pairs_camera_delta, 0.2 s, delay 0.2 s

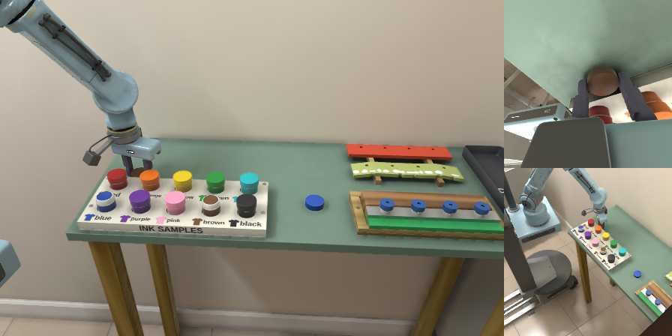R -278 6 905, 0 82 57, 95 18 -27, 39. Base. Camera 535, 0 -83 -56

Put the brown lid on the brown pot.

position x=+25 y=-36 z=-50 rotation rx=-0.2 ry=-1.3 rz=-1.3 grip=-4
